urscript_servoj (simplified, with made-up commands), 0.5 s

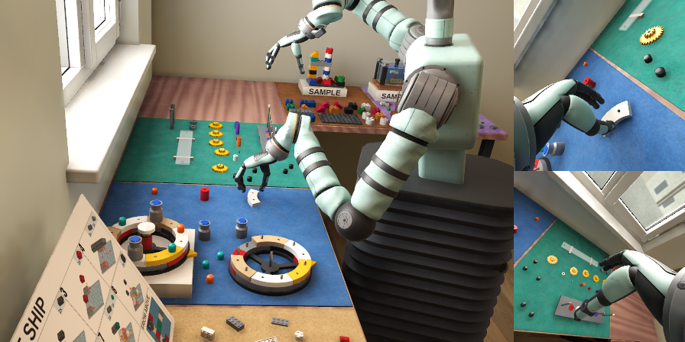R joints 110 66 -75 130 -138 103 -121, 447 -109 1056, 0 0 -100, 100 0 0, 81, tips 13 -10 103, 18 89 104, 3 90 105. L joints 24 18 -29 120 36 -127 98, 451 147 791, 0 0 -100, -95 -32 0, 35, tips 13 -15 104, 18 -63 105, 3 -63 105. Torso joints 209. Base. Camera 161 1348 1428, 21 -88 -43, -96 -26 8
right: servoj([1.9154, 1.1437, -1.3127, 2.2677, -2.4084, 1.7901, -2.1153])
right: rq_move(0)
right: set_thumb([0.013, -0.010, 0.103])
right: set_index([0.018, 0.089, 0.104])
right: set_middle([0.003, 0.090, 0.105])
left: servoj([0.4138, 0.3114, -0.5031, 2.1012, 0.6357, -2.2108, 1.7050])
left: rq_move(144)
left: set_thumb([0.013, -0.015, 0.104])
left: set_index([0.018, -0.063, 0.105])
left: set_middle([0.003, -0.063, 0.105])
set_torso([0.209])
set_base([0.000, 0.000, 0.0000])

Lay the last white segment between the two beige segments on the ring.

left: servoj([0.3945, 0.3534, -0.5492, 2.0566, 0.5777, -2.0942, 1.7010])
left: rq_move(177)
left: set_thumb([0.013, -0.020, 0.104])
left: set_index([0.018, -0.059, 0.105])
left: set_middle([0.003, -0.057, 0.105])
set_base([0.000, 0.000, -0.0002])
